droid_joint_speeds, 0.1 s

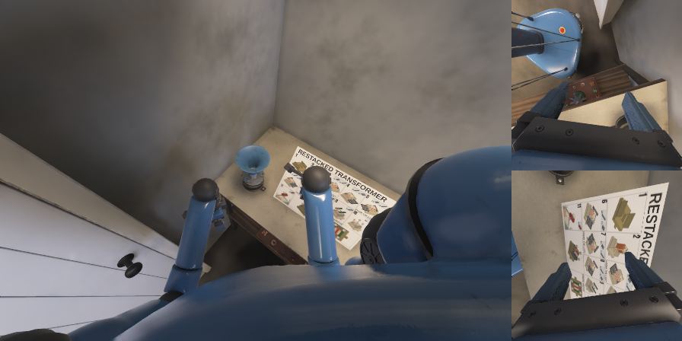R joints 10 -15 140 -14 -102 117, 375 -321 265, 33 -30 -89, 65 -61 45, 94. L joints -28 2 110 0 -112 -58, 396 45 171, 0 0 -100, 100 7 0, 94. Torso joints 826. Base. Head -17 57. Camera 97 -21 918, 52 -16 -84, -30 -96 0

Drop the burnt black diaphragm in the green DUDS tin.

done
